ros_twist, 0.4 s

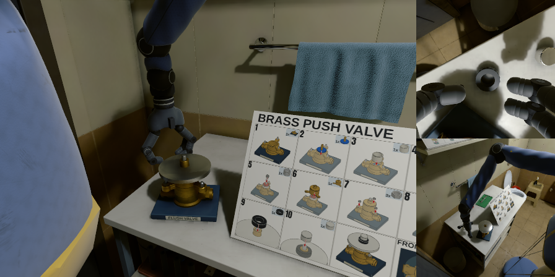R 719 129 860, -1 0 -100, 81 -59 -1, 50, tips 0 -36 160, 15 35 161, -15 36 161. Camera 69 -281 1276, 84 36 -42, 37 -93 -4

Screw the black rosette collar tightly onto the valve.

twist: {linear: {x: 0.000, y: -0.001, z: -0.057}, angular: {x: 0.00, y: 0.00, z: 0.00}}
gripper: {position: 0.050}
thumb: {thumb_x: 0.000, thumb_y: 0.000, thumb_z: 0.000}
index: {index_x: 0.000, index_y: 0.000, index_z: 0.000}
middle: {middle_x: 0.000, middle_y: 0.000, middle_z: 0.000}
